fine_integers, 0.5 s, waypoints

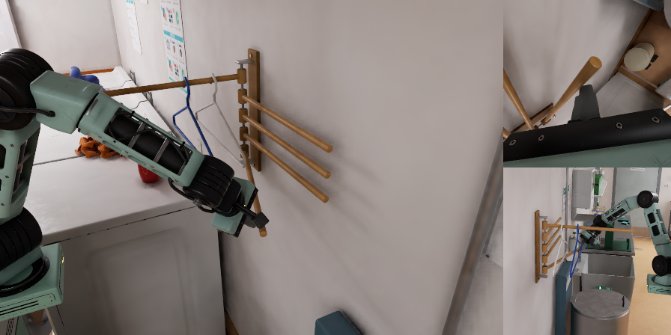R 729 -271 1316, 50 37 -78, -63 -46 -62, 0. Camera 465 -932 1815, 34 83 -45, 92 -39 -2
72903,-27113,131586,-22380,11399,-3943,0

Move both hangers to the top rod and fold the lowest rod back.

84078,-29443,132114,-19431,11420,-5911,38
